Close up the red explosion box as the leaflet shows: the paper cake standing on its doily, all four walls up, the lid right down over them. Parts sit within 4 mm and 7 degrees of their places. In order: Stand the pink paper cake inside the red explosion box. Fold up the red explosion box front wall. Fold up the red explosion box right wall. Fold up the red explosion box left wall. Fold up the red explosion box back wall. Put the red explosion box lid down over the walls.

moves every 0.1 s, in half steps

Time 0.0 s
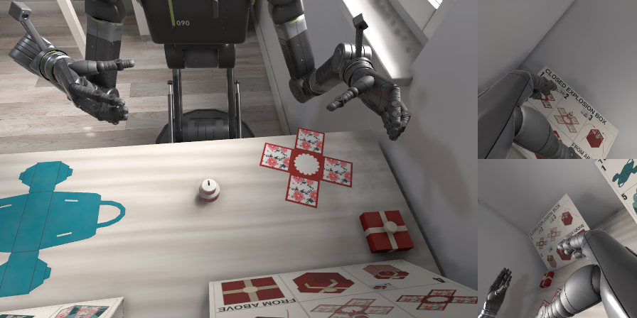C557 R453598353600502507508498400096t515488623i521606624m504606625r487607622l472604602e402668411 L565598339441501420422526558096t515512623i521394624m504394625r487393622l472396602e569669437

R499498502 L499498502
B495499500
B483495499
B468491497
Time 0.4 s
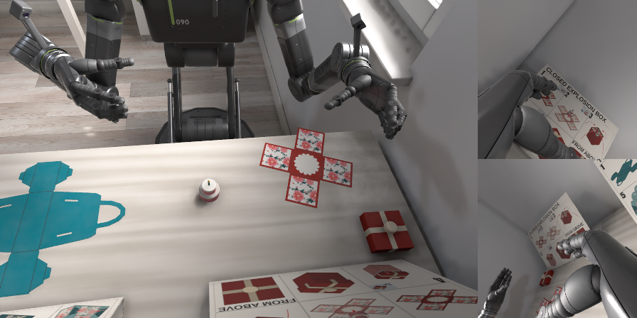C557 R452599354600502507507499400096t515488623i521606624m504606625r487607622l472604602e401668414 L564599340440501420422525558096t515512623i521394624m504394625r487393622l472396602e567669440

B457489496
B452488496
B457489496
R502502491 B468491497
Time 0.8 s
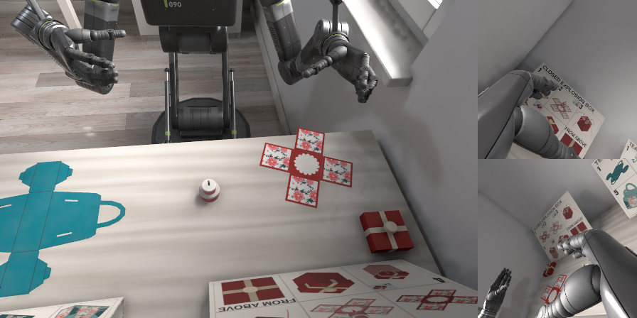C557 R443598378600502506506497400096t515488623i521606624m504606625r487607622l472604602e394668434 L554597363439501420423526559096t515512623i521394624m504394625r487393622l472396602e561669458

B484495499
hold
hold
L503500497
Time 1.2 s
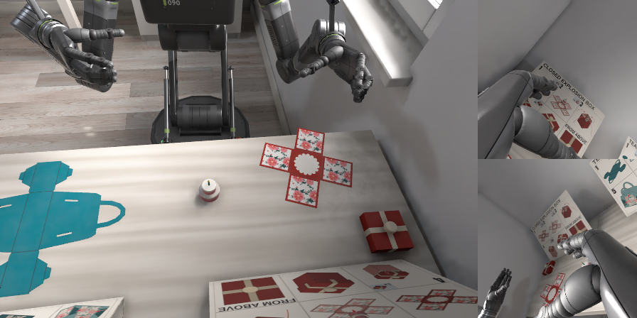C557 R442599378600502506506498400096t515488623i521606624m504606625r487607622l472604602e392668438 L554599362439501420423525559096t515512623i521394624m504394625r487393622l472396602e559669461

hold
hold
hold
hold
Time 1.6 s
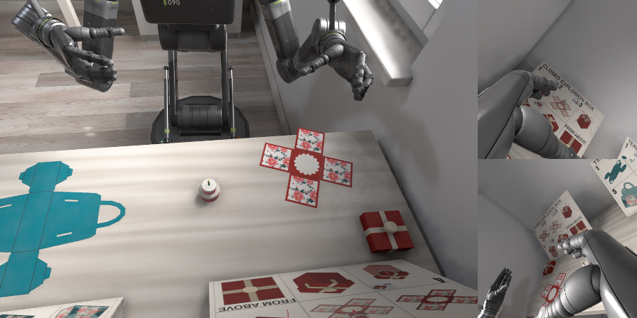C557 R442598379600502506506498400096t515488623i521606624m504606625r487607622l472604602e392668438 L554598363439501420423526559096t515512623i521394624m504394625r487393622l472396602e559669461

hold
hold
Lr500504501
Li501500500m501500500r500524499l501512505
Li502500500m502500500r501557481l504543504
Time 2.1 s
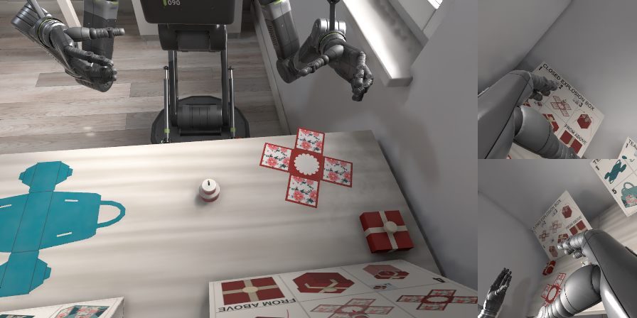C557 R442598378600502506506498400096t515488623i521606624m504606625r487607622l472604602e392668438 L554598363439501420423526559096t515512623i521394624m504394625r487402623l472399604e559669461

Li502500500r502558455l507562480
Lr503535451l505547456
Lr501510470l502519458
Lr501501491l500501480
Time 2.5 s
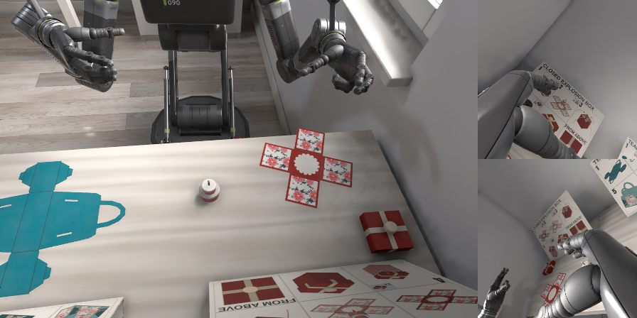C557 R442598378600502506506498400096t515488623i521606624m504606625r487607622l472604602e392668438 L554598363439501420423526559096t515512623i523394624m506394625r490460572l478462567e559669461

Lr500500495l501499493
Lr500499495l501499496
Rr500497501
Ri501500500m501500500r500476499l501488505 Ll500500499
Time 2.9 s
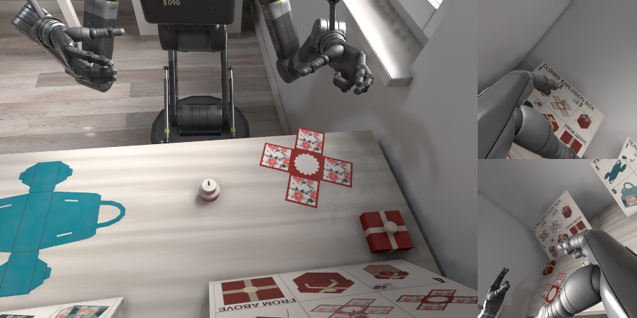C557 R442598378600502506506498400096t515488623i521606624m504606625r487606622l472604602e392668438 L554598363439501420423526559096t515512623i523394624m506394625r490460566l479461559e559669461

Ri502500500m502500500r501442481l505457504
Ri502500500r502442455l507438480
Rr503465451l505452456
Rl502481459
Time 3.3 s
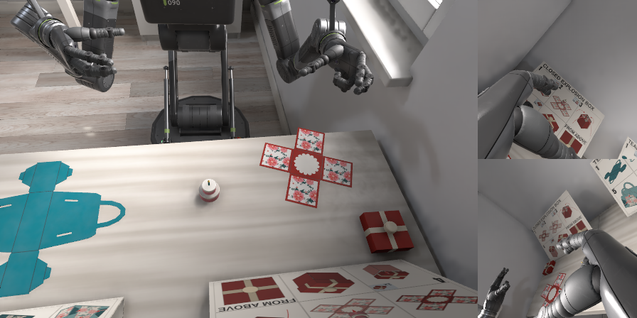C557 R442598378600502506506498400096t515488623i523605624m506606625r490540580l478539583e392668438 L554598363439501420423526559096t515512623i523394624m506394625r490460566l479461559e559669461

Rl500499478
Rl500501493
Rr500501496l501501497
R503492503501498498500
